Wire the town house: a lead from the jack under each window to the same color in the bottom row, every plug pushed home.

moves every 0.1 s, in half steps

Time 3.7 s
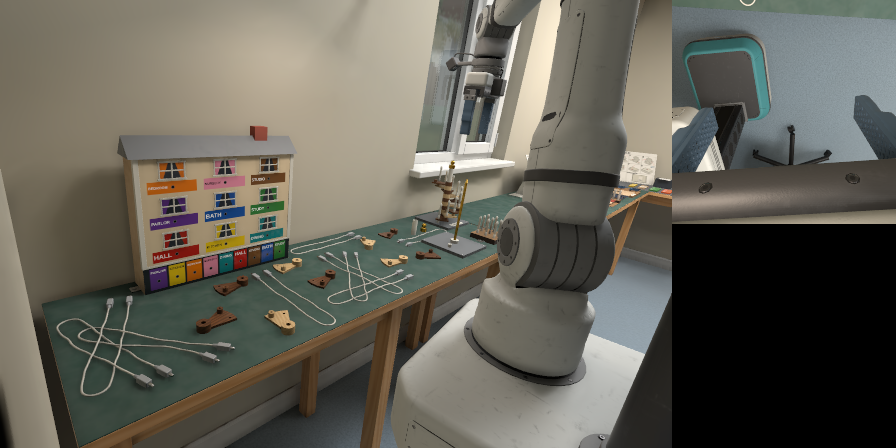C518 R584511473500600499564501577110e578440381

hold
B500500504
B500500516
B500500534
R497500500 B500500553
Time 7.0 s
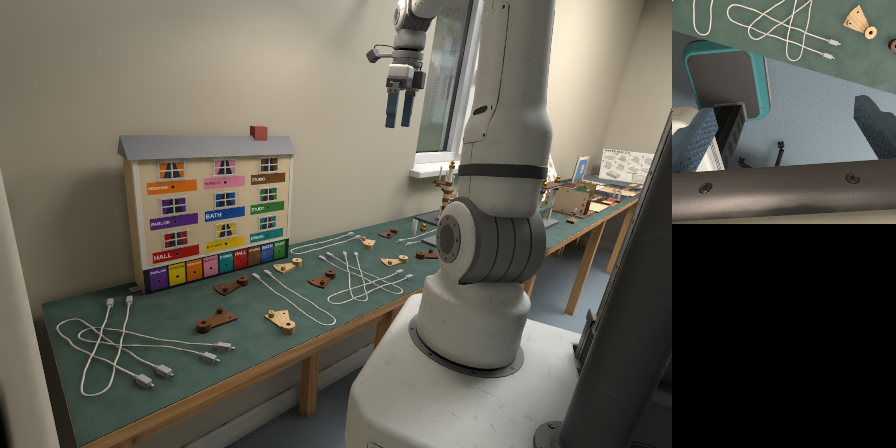C518 R541511474500600499547501588110e554440383

B501498388
R501500501500502500500 B502497385
B500499383
B499500384
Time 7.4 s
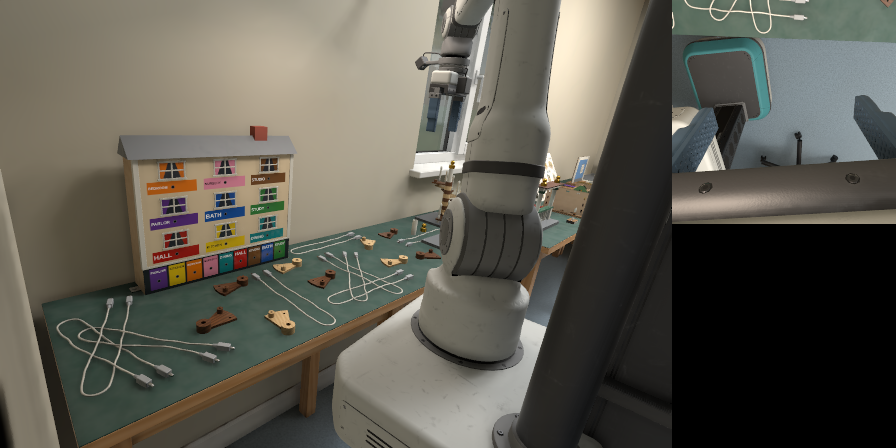C518 R570512478500600499568501573110e560440386

B501496388
B501496391
B498500398
B500497405
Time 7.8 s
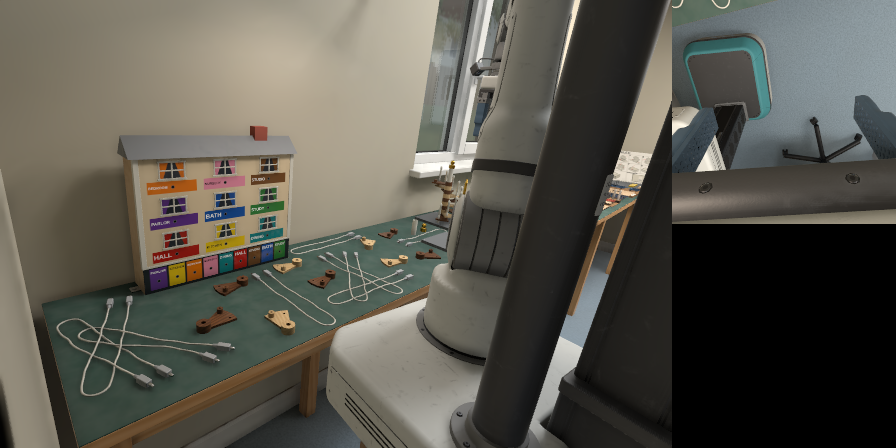C518 R599511472499600499584501554110e566440386

R499500504 B502493416
B500498428
B499498434
B500495444
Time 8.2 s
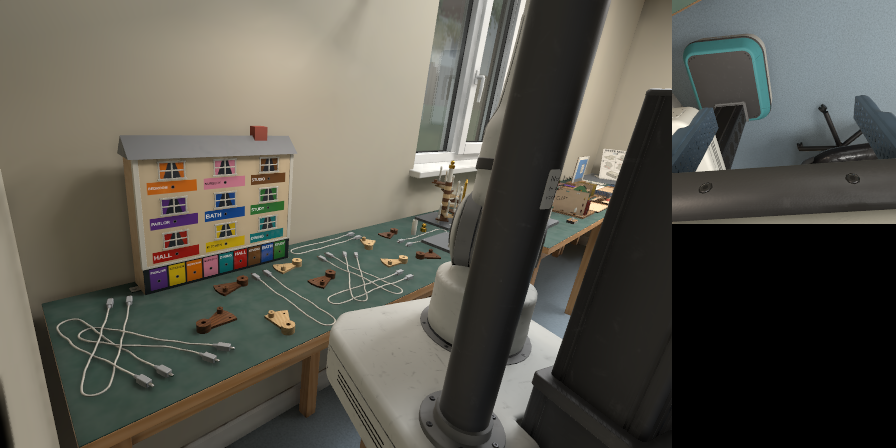C518 R618510465499600500592501538110e571440387

B498496452
R498500500500498500500 B498497461
B500495473
hold
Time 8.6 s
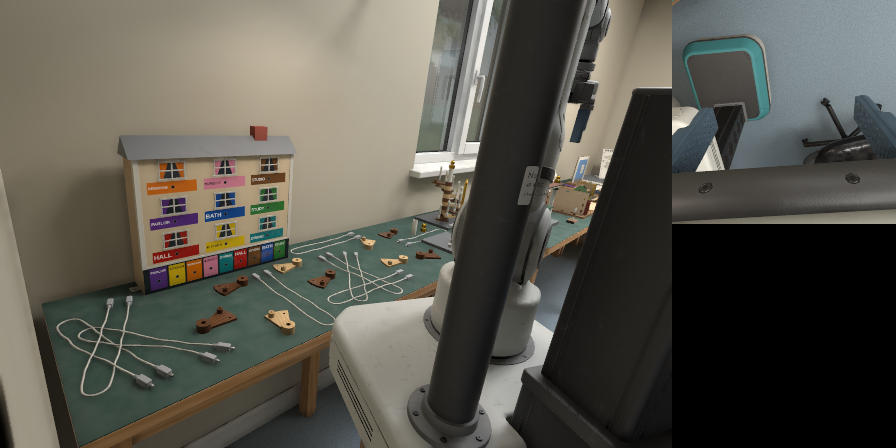C518 R627511461499600500595501531110e574440387

hold
R496498496
hold
hold
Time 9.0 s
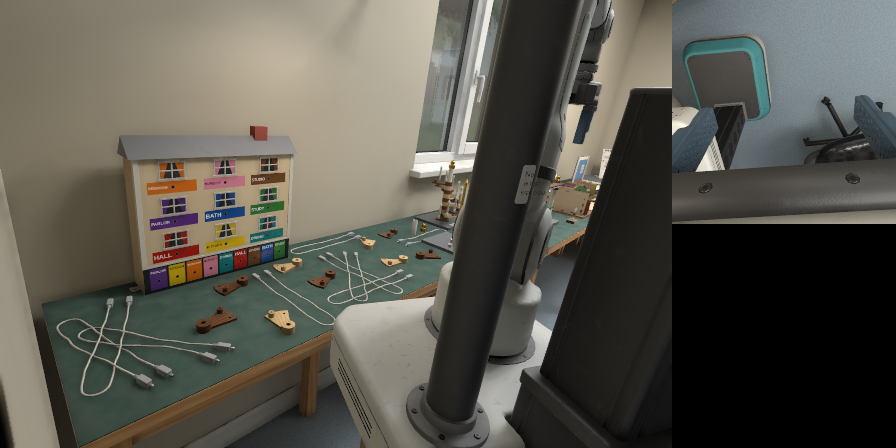C518 R628511461499600500595501531110e574440386

hold
hold
hold
hold
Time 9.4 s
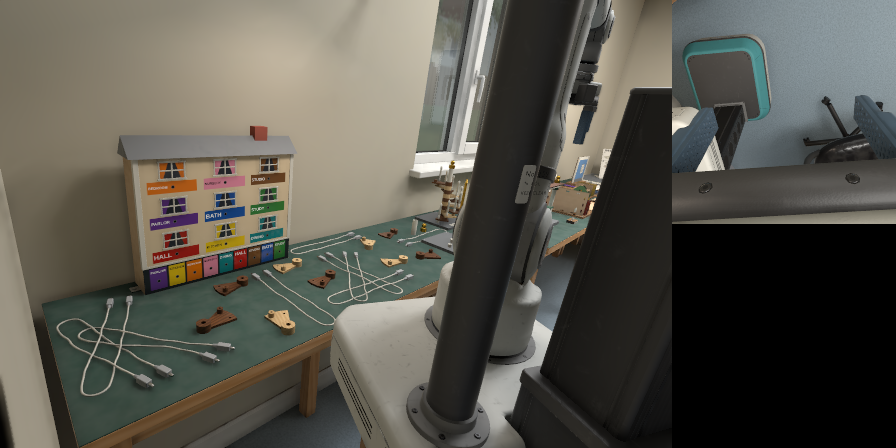C518 R628511461499600500595501531110e574440386

hold
B500500500
R500506500e500506500
R500514498e500514500
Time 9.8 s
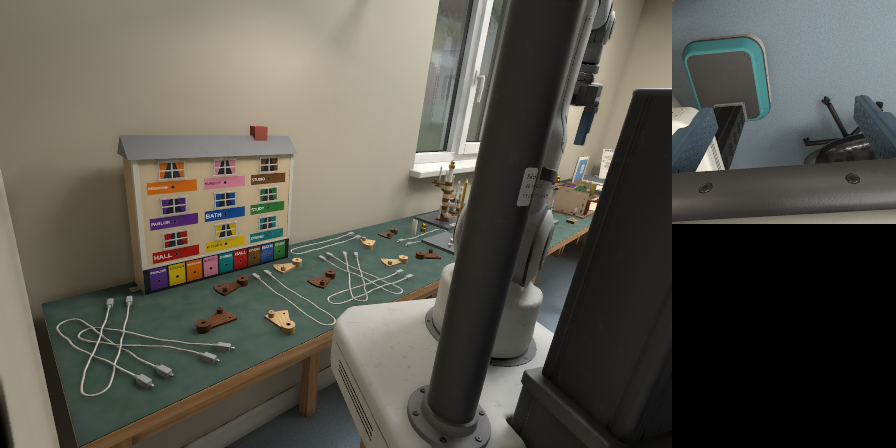C518 R628512460499600500595501530110e574440386

R500522502e500524500
R500530502e500532500
R500536498e500538500
R500542498e500540500
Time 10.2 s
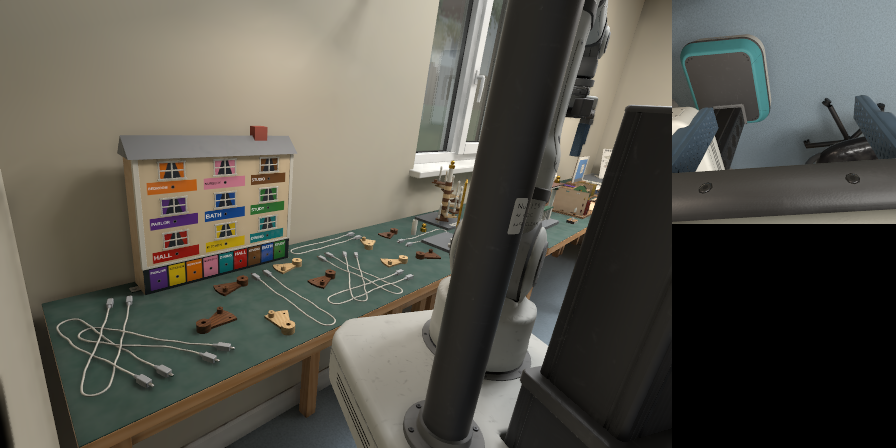C518 R628519461499600500595501530110e574446386

R500548500e500542500
R500554500e502542502
R500548500e500542502
R500540500e500542500
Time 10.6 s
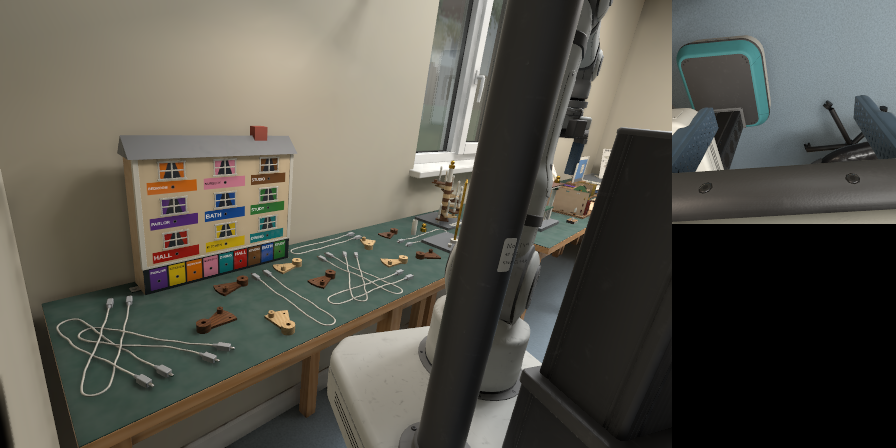C518 R628530461499600500595501530110e574455387

R500538500e500542500
R500540500e500542500
R500542500e500542500
R500542500e500542500
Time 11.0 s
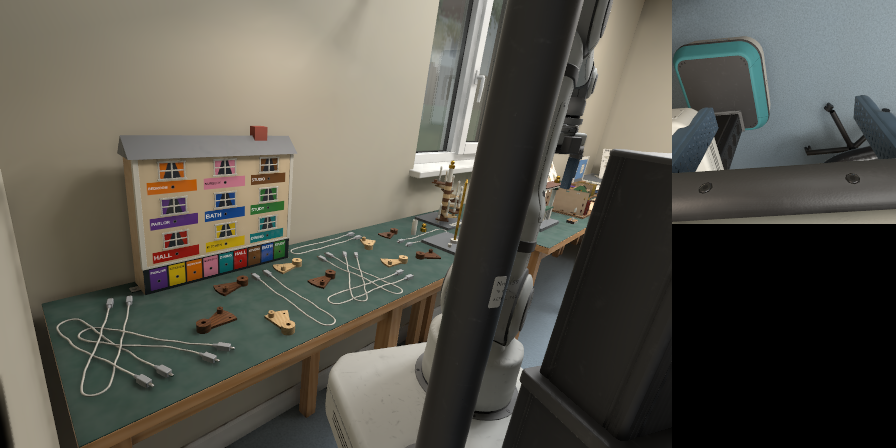C518 R628539461499600500595501530110e574465387

R500540500e500542500
R500542500e500542500
R500542500e500542500
R500542500e500542500
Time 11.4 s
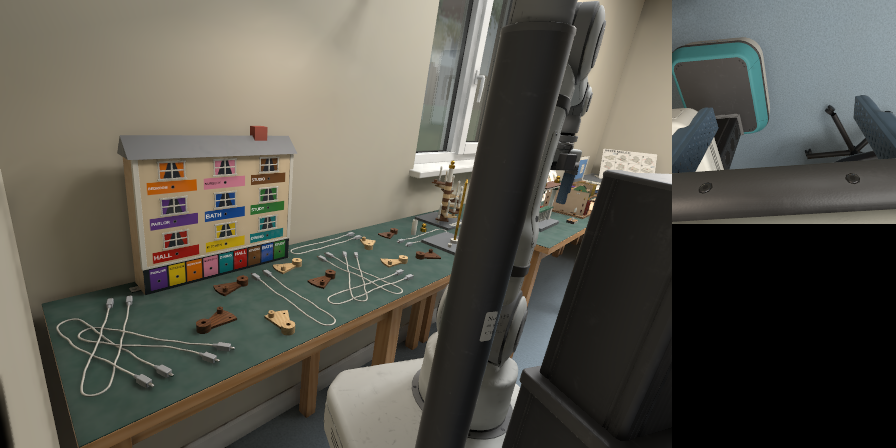C518 R628548461499600500595501530110e574474387

R500540500e500542500
R500540500e500542500
R500542500e500542500
R500540500e500542500
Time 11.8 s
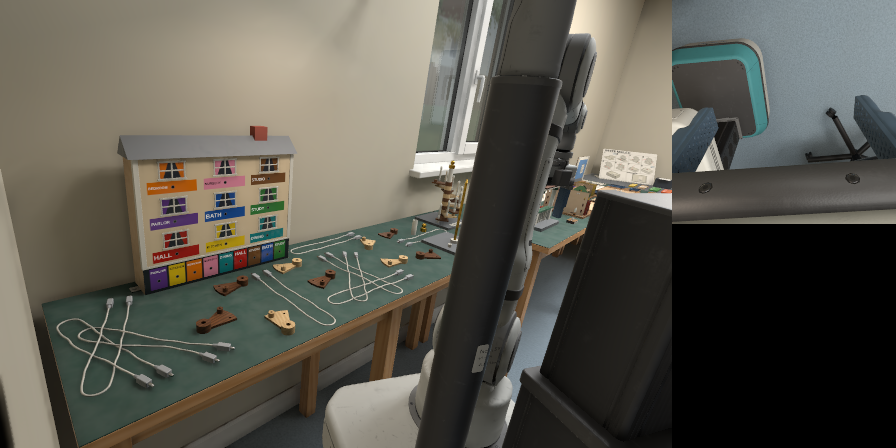C518 R628557461499600500595501530110e574483387

R500542500e500542500
R500540500e500542500
R500542500e500542500
R500542500e500542500
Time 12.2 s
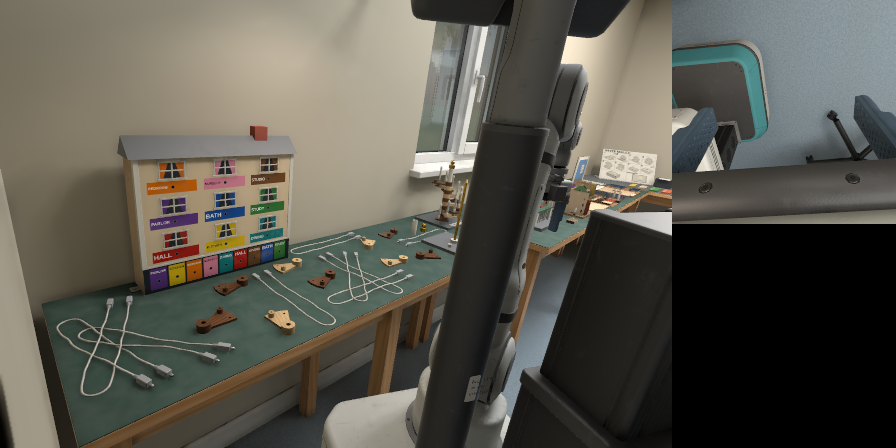C518 R628566461499600500595501530110e574492387

R500542500e500542500
R500540500e500542500
R500542500e500542500
R500542500e500542500
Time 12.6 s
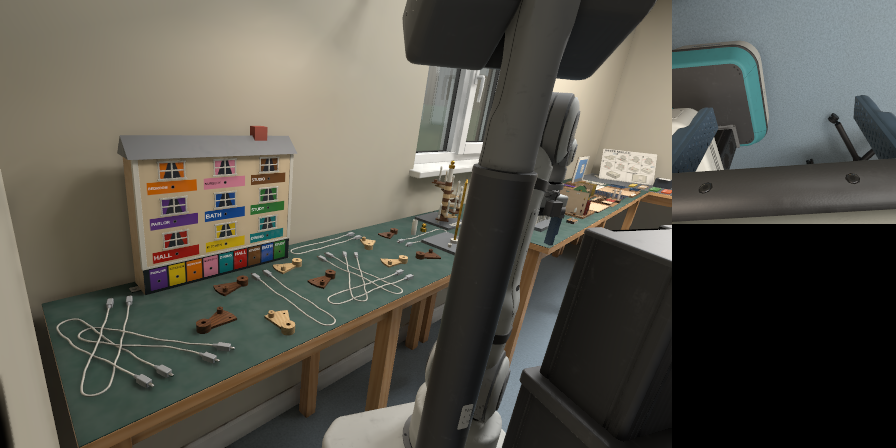C518 R628576461499600500595501530110e574501387

R500540500e500542500
R500540500e500542500
R500542500e500542500
R500542500e500542500
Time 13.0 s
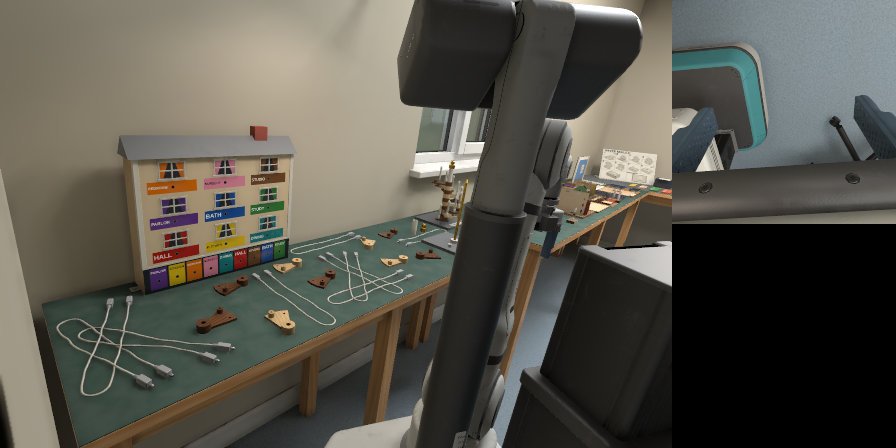C518 R628585461499600500595501530110e574510387

R500538500e500542498
R500530500e498542498
R500522500e498532498
R500514500e500518500
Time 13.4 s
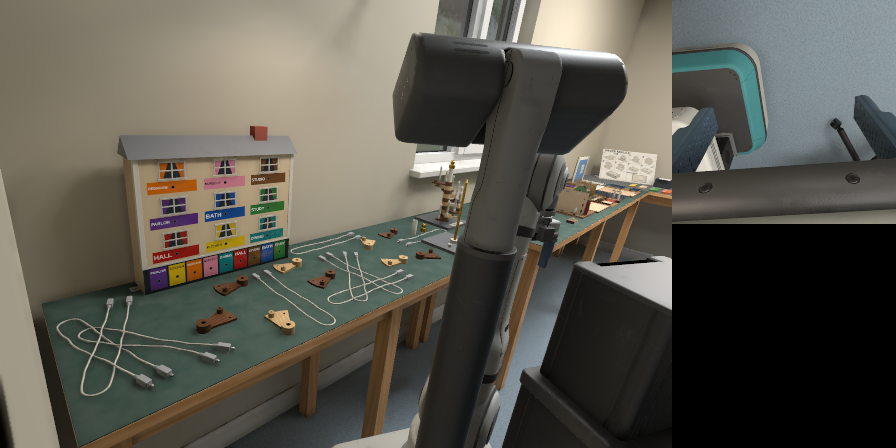C518 R628591461499600500595501530110e574519386

Re500506500
hold
R500502500
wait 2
E501500
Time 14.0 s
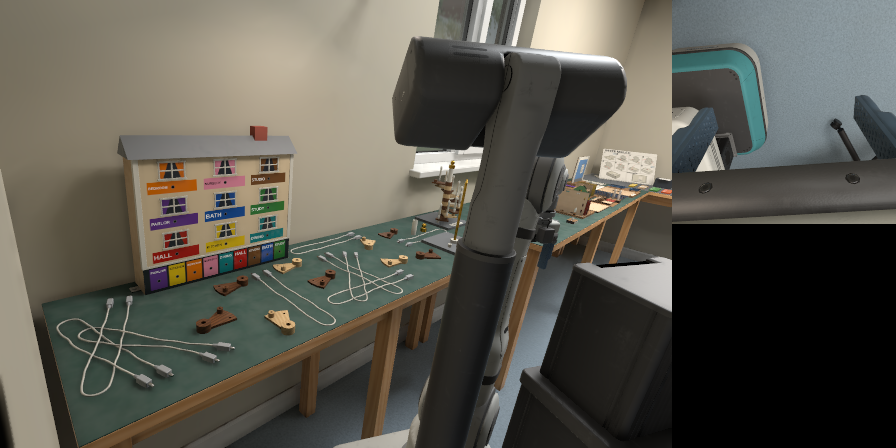C518 R628591461499600500595501530110e574519386

E514493
E540480
E566466
E578460
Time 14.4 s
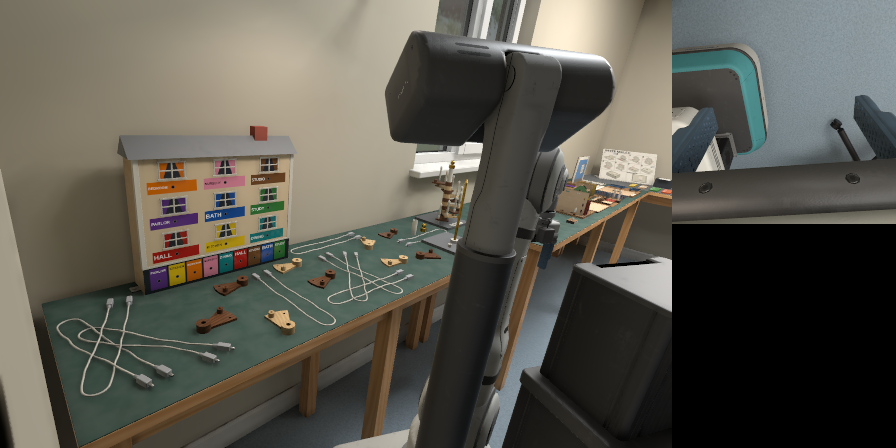C518 R628591461499600500595501530110e574519386

E567466
hold
hold
hold
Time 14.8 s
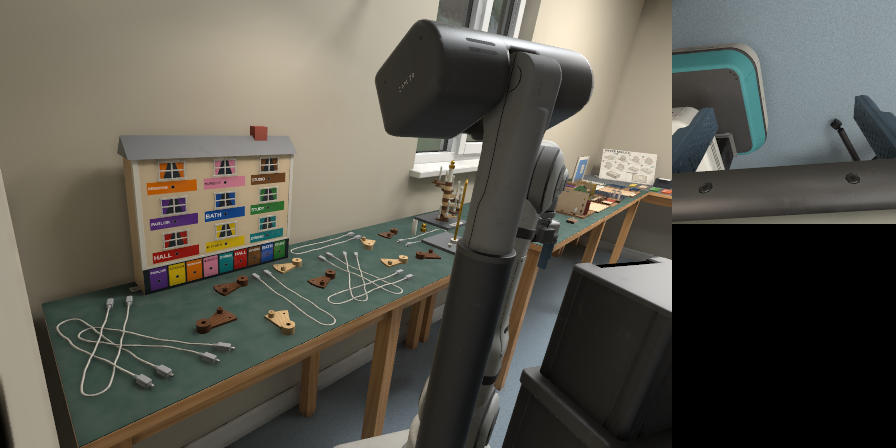C518 R628591461499600500595501530110e574519386

hold
hold
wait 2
R479500508502508501460
R457500518506516501460
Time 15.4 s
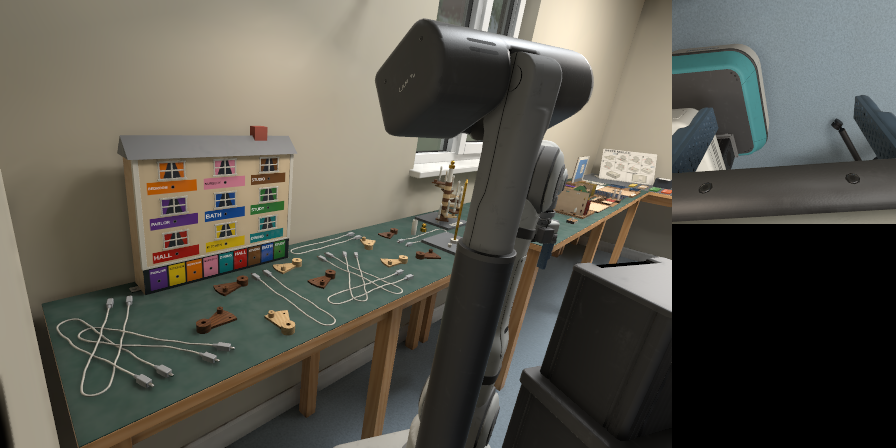C518 R627591461499600500596501528110e573519386

R436498526510522502460
R422498531512528503460
R417500533514530502460
R419500534514532502460
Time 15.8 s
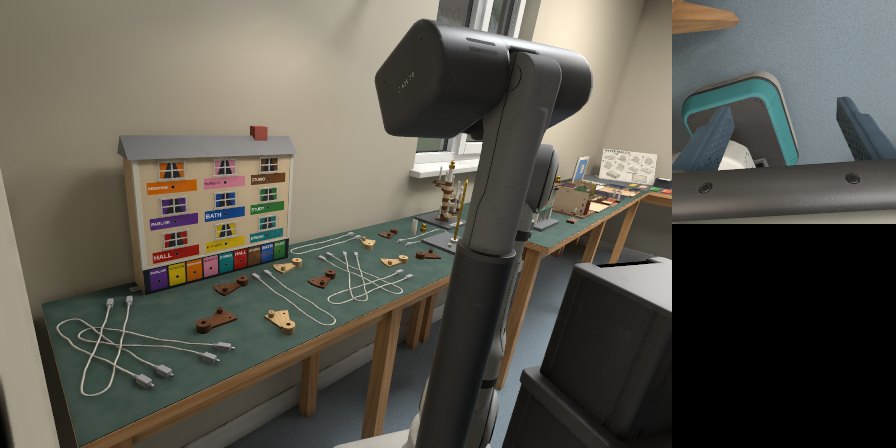C518 R611591468499600509600500509078e568518381

R423500534513532501460
R426500533513532501460
R429498532513532499464
R432498529513534499500
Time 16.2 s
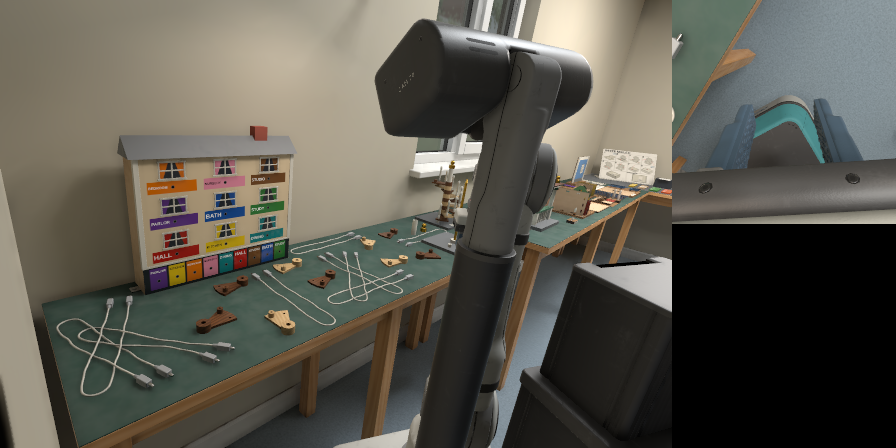C518 R595591475503598518599500485042e565518377

R434500530513534499500
R437500529512532497500
R438498527512532497500
R440498526512534497500
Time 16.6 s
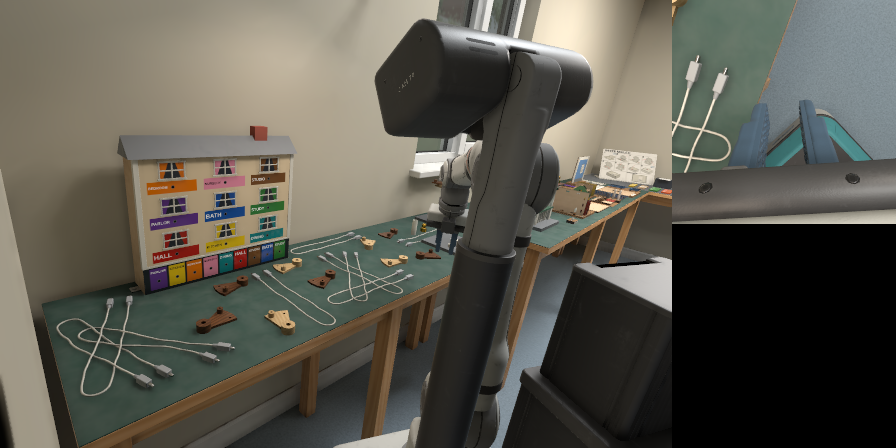C518 R581591481511596525592500461024e564518375

R442500527511534496500
R442502527511534494500
R447508525511532494500
R454516519510532493500
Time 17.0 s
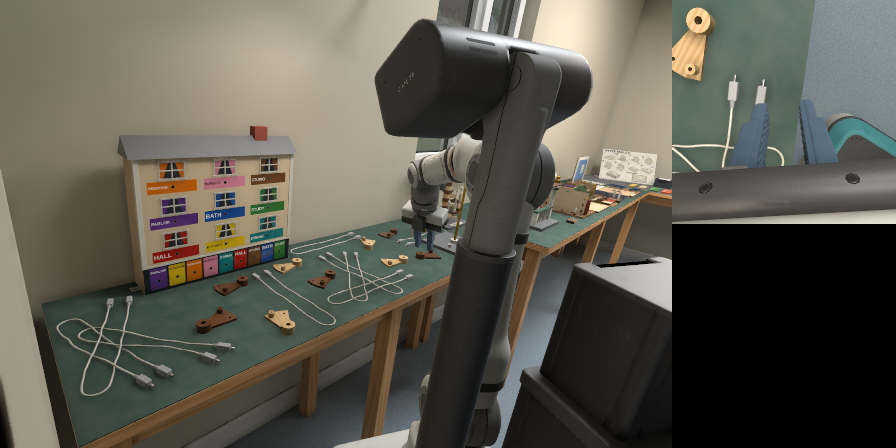C518 R569592486522593529580500439024e563518378

R469530515509532495500
R481538509509530495500
R492536503507522494500
R497528501504514495500
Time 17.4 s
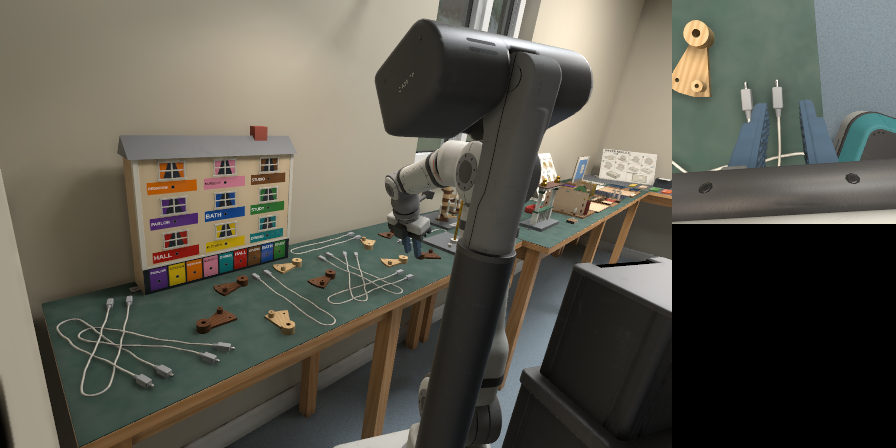C518 R564599488533590528565500424024e561519384

R500516500501508498500
hold
hold
hold
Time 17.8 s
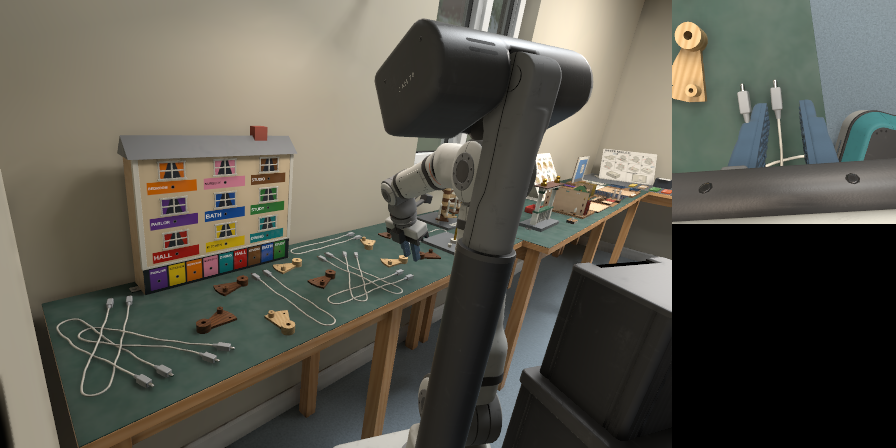C518 R564601488534590527562500422024e561519385

R503512503504500495500
R503526508509500491500
R502540514511498485500
R503546517515498482500
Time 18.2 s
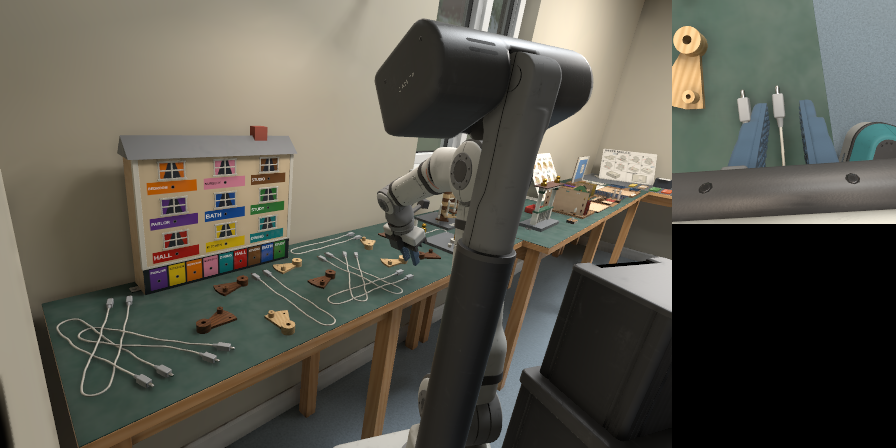C518 R564606490540586532563500422024e560519387

R502548516515498482500
R501544512514498484500
R500536509509498489500
R501526503
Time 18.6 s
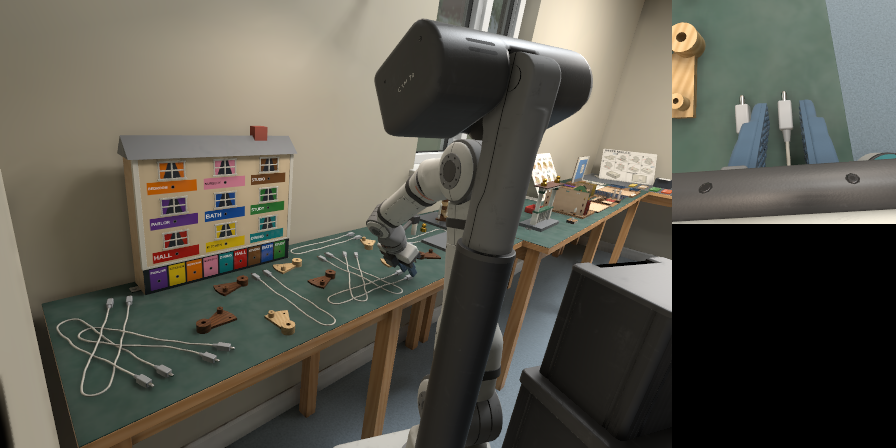C518 R565615493549577540564500423024e558520393

R499520502503500499500
R500516500
R500510500
hold
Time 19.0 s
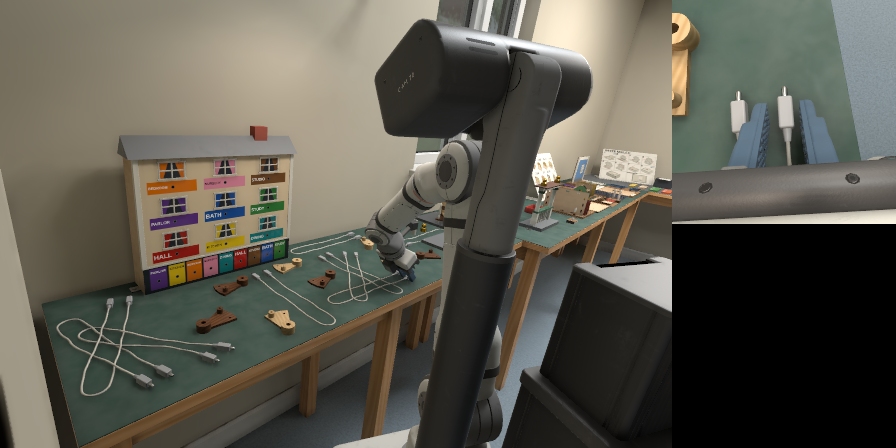C518 R565619493549577541564500423024e557521395

hold
R500500500498500499476
hold
R500500500500500500500
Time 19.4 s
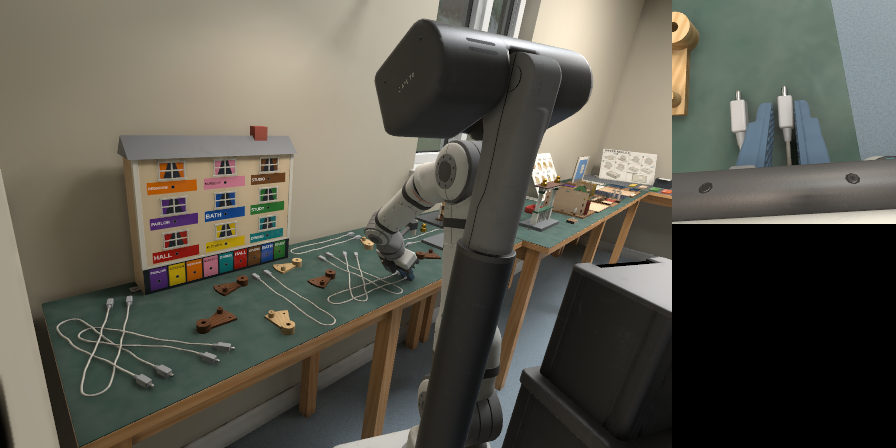C518 R565619493550577540564500423012e557521395

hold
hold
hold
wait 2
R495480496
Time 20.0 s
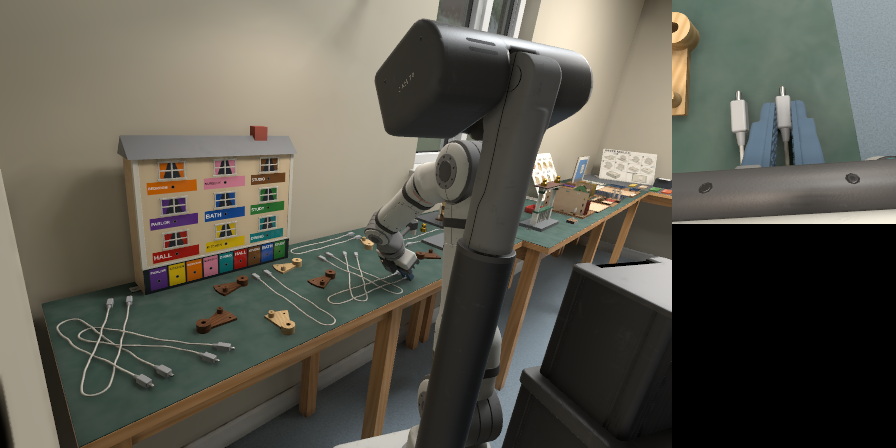C518 R565619493550577541564500423011e557521395

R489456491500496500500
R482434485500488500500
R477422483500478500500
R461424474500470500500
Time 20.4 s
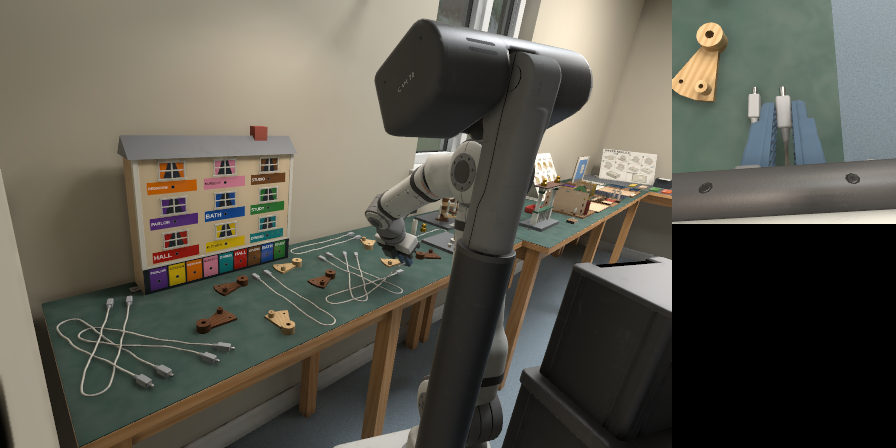C518 R560604489544577546572500431012e560519384

R442436463500466500500
R425456453500464500500
R414472444500462500500
R408480441500462500500
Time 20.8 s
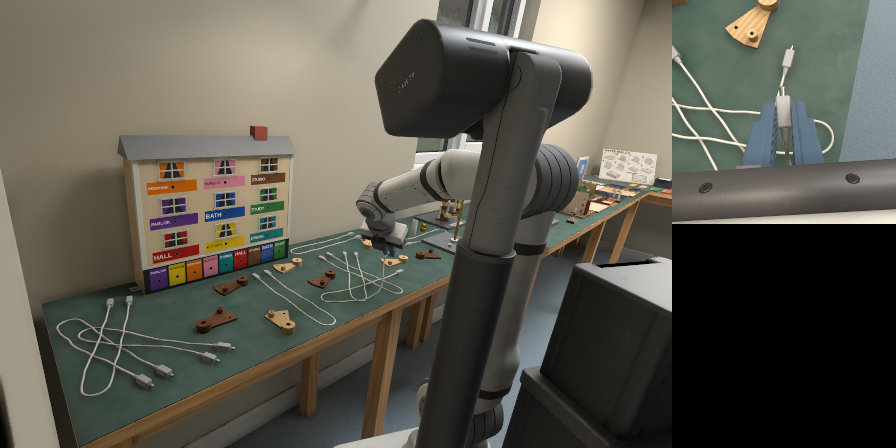C518 R544595479530576557588500453011e565518369

R406484440500462500500
R404486441500462500500
R403488443499462502500
R400492449499462502500
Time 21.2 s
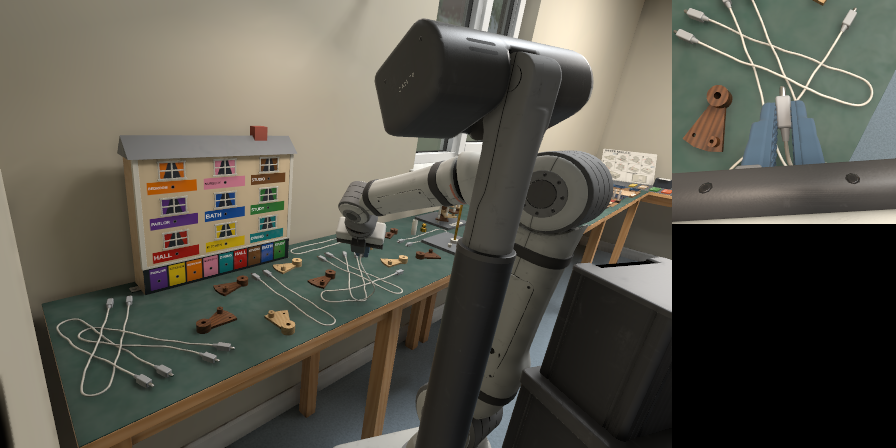C518 R523592466513576564598500480011e572519361

R398498454500462500500
R394504459500462500500
R391506464499460502500
R390512470499460502500
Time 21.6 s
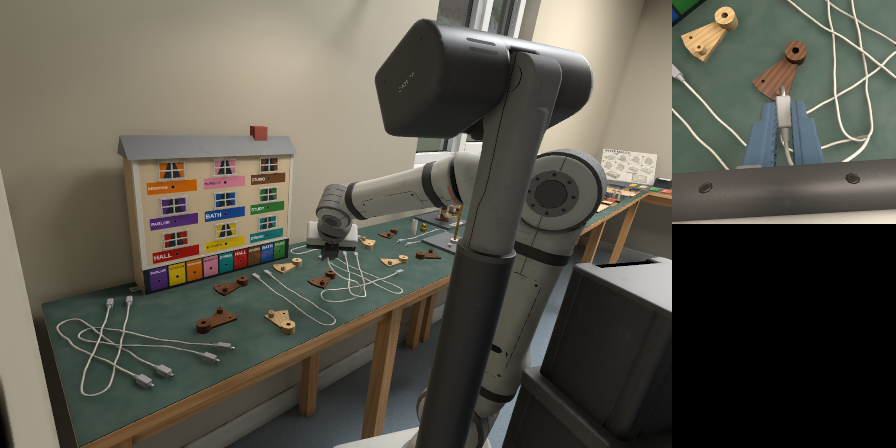C518 R500592457495576565600500508011e574519364

R389518474499462502500
R385522477500462500500
R386524481500462500500
R385526483499460502500
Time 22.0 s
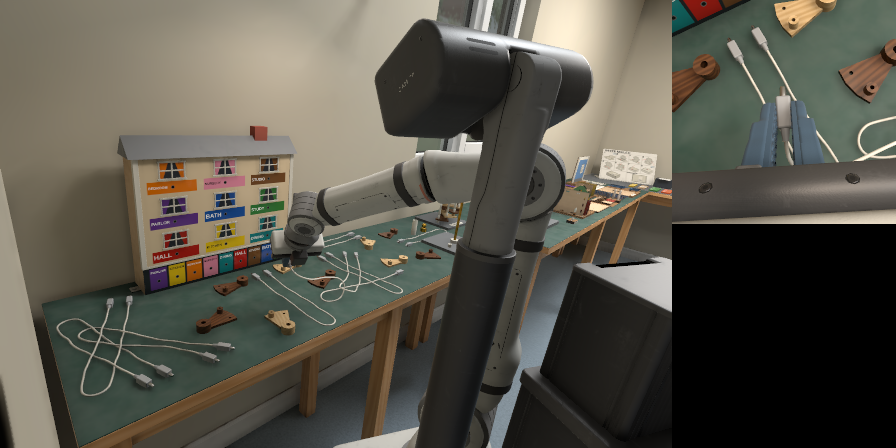C518 R477597453477576561593499536011e566518371

R385526483499460502500
R387528482500462500500
R389528488500464500500
R402532498499470502500
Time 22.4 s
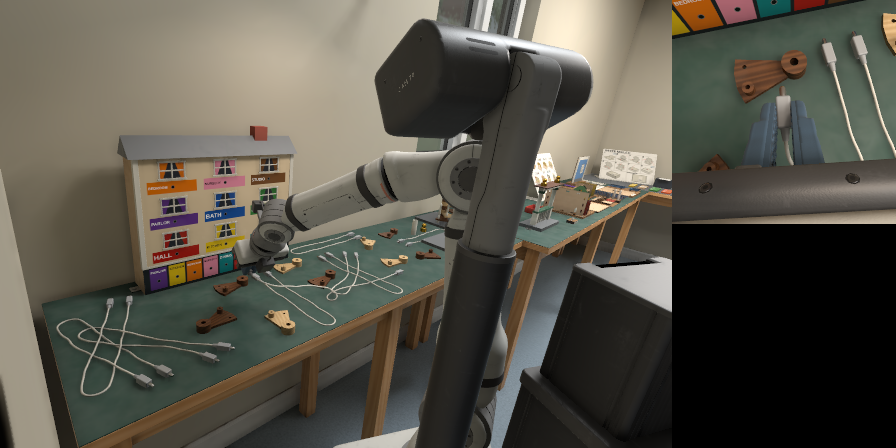C518 R453602449462576552580499560011e553519378

R418534511499480502500
R435536523499488502500
R449536530500492500500
R465532530
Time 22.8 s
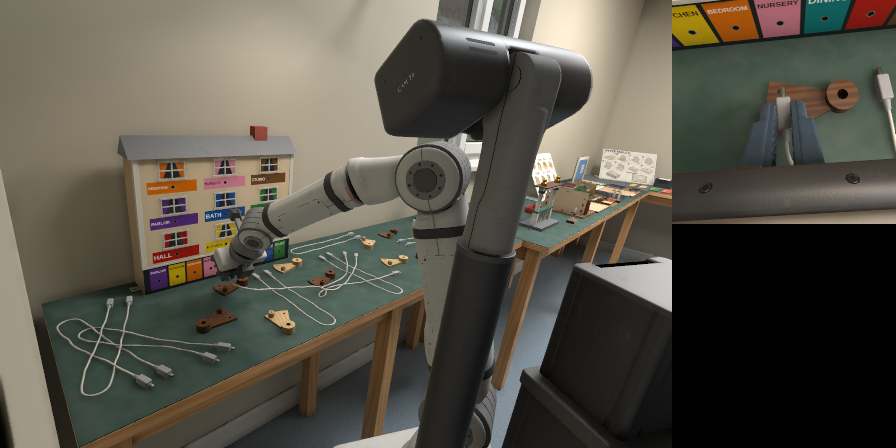C518 R440610454457576549575500566011e539522385

R475524526
R486514516
hold
hold
hold
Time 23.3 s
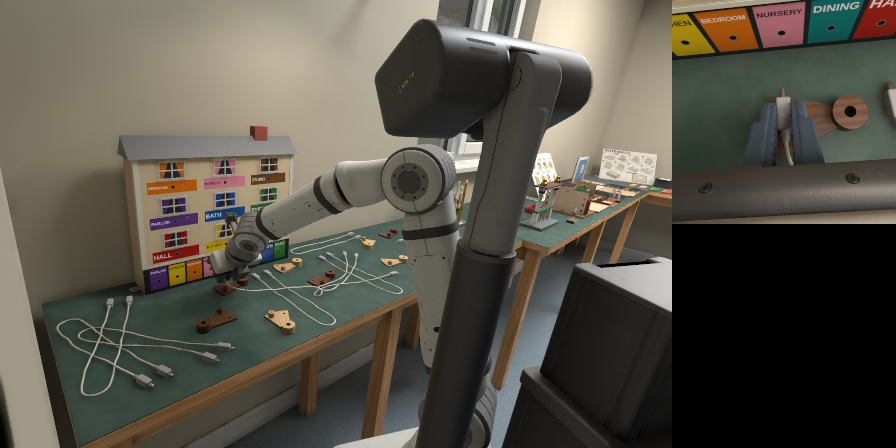C518 R438613457457576549575500566011e535523388

R493500510
R485500519
R480502524
R480500524500498500500
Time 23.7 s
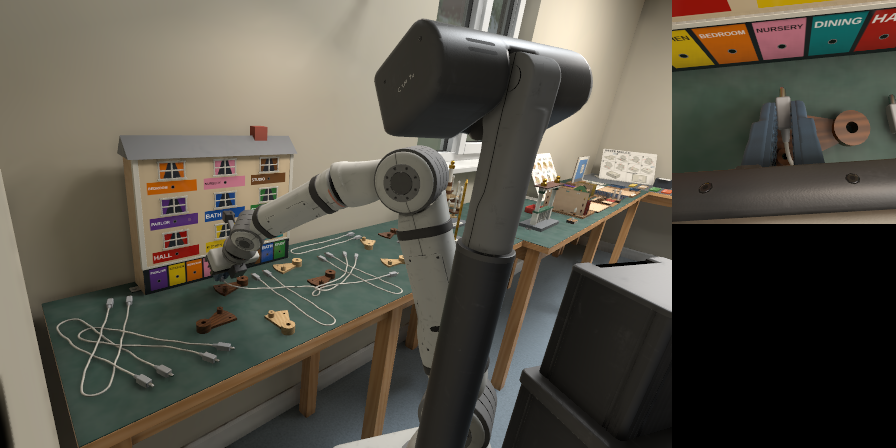C518 R435613460457576549575500566011e532525390

R482500525
R483500523
R485500519
R486500516
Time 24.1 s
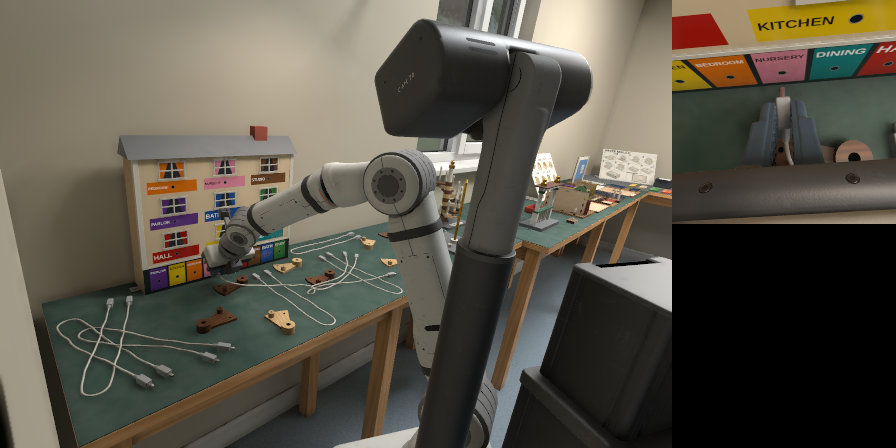C518 R431613465457576548574500567011e528527394

R487500514
R488498512
R490498513
R487498514
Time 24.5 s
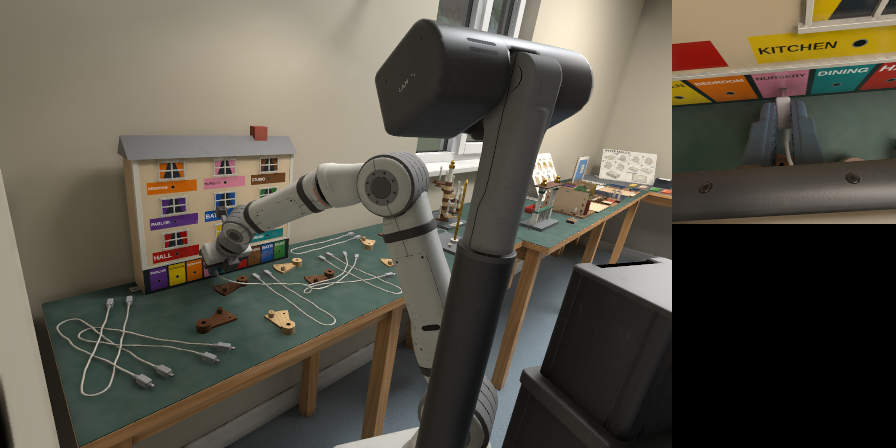C518 R429613467457577548574500567011e526528395

R484500517
R483500519
hold
R488502512
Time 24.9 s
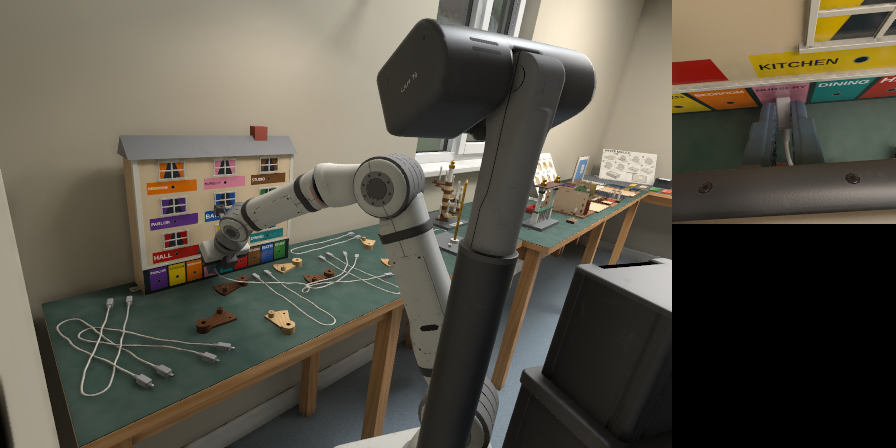C518 R428613469458578547574500567011e525529396

hold
hold
R493500506
R497498501
R498498499
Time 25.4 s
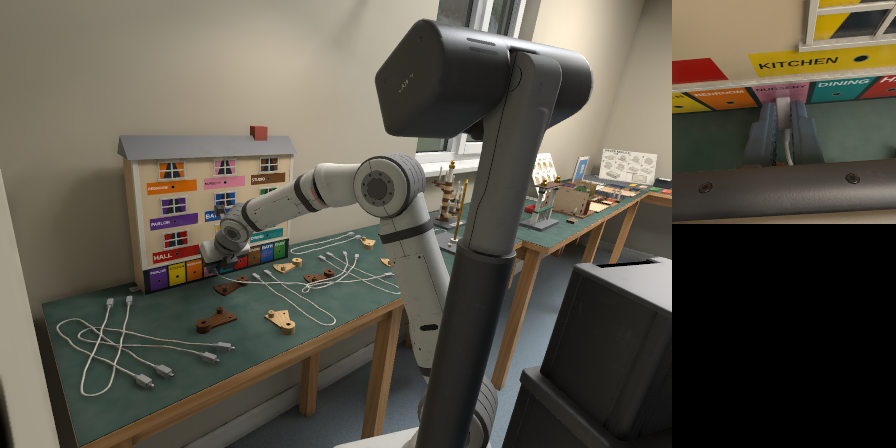C518 R428613469457577548574500567011e525529396

R498498499499500502513
hold
hold
R500500500502500501500
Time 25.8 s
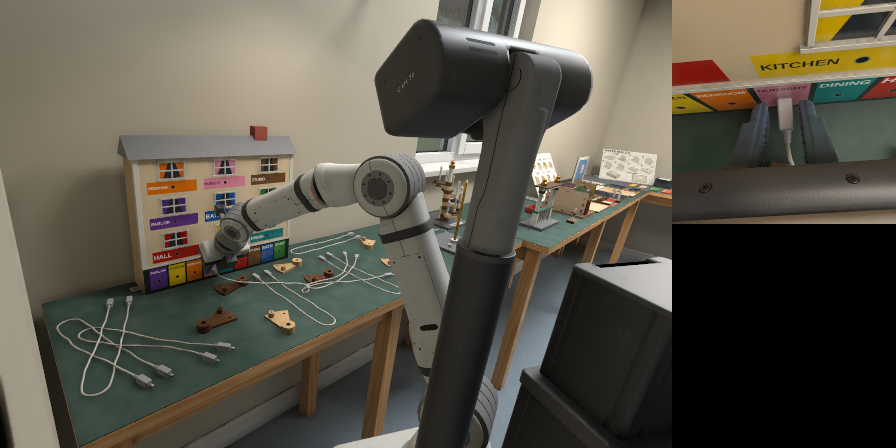C518 R428613469457577547574500567024e525529396

R503496497
R512484488500498500500
R522468475500496500500
R535454457499488497500
